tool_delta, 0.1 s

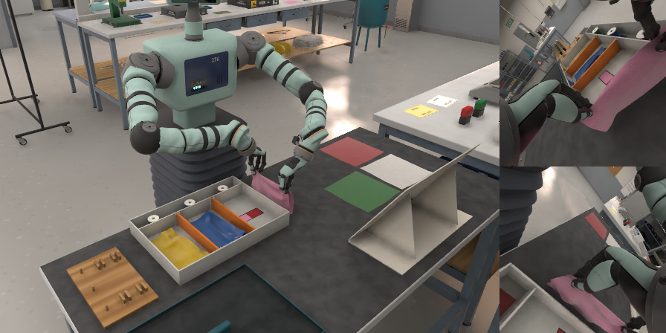R 22 750 1277, 0 100 0, 77 0 64, 0, tips 13 30 105, 16 41 105, 4 41 105. L 118 750 1155, 0 100 0, 77 0 64, 0, tips 14 -37 104, 21 -45 106, 3 -44 104. Base. Camera 856, 0 50 87, 100 0 0

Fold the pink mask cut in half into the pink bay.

R500482507500501501500t502522491i500487494m500493496 L500481507500500500500t501483492i495515493m500502499 B500500500
